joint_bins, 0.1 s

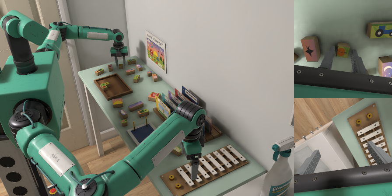R joints 90 60 -78 94 -89 102 -146, 601 -399 221, 0 0 -100, 0 100 0, 110. L joints 75 90 -91 80 93 -74 -108, 438 737 31, 0 1 -100, 99 -13 0, 37. Torso joints 566. Base. Camera 393 -1112 1004, 9 82 -57, 99 -15 -6

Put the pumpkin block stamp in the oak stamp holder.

128 128 128 128 128 128 128 255 128 128 128 128 128 128 128 45 128 128 128 128
